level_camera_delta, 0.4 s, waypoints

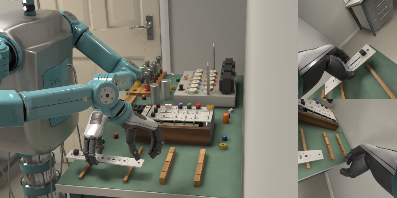R -41 510 928, 0 100 0, 93 0 37, 25, tips 15 27 125, 24 67 125, 6 66 125. L -192 577 1049, 0 100 0, 22 0 98, 37, tips 16 -21 124, 24 -73 125, 7 -73 126. Base. Camera 643, -2 36 93, 100 6 0

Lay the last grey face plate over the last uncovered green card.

R500500500500500500499t500500500i500500500m500500500 L550450546500500500485t502477495i499512498m499512497 B500500500
